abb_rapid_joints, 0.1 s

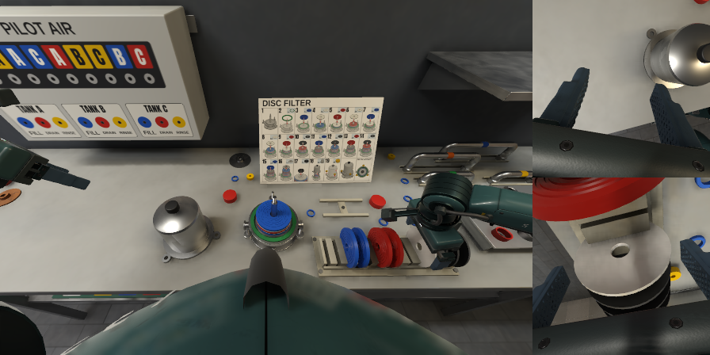R joints 70 78 -95 124 -121 89 -38, 329 -398 86, 0 -35 -94, 100 0 0, 108. L joints 131 100 -116 123 -88 81 0, 379 398 270, 38 -18 -91, -42 -91 0, 61. Torso joints 491. Base. Head 0 47. Camera 109 0 559, 68 0 -73, 0 -100 0
T_ROB_R: MoveAbsJ [70.4,77.9,-95.1,124.3,-120.9,88.5,-38.3], vmax, fine, tool0;
T_ROB_R: g_MoveTo 108.3;
T_ROB_L: MoveAbsJ [131.5,99.6,-116.4,122.6,-87.5,81.1,-0.1], vmax, fine, tool0;
T_ROB_L: g_MoveTo 60.6;
Set_torso [491.1];
Set_base [0.0,0.0,0.0];
Set_head [0.0,46.9];

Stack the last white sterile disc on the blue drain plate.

T_ROB_R: MoveAbsJ [67.8,76.5,-96.3,122.3,-123.4,85.6,-37.2], vmax, fine, tool0;
Set_base [-0.1,0.0,0.0];
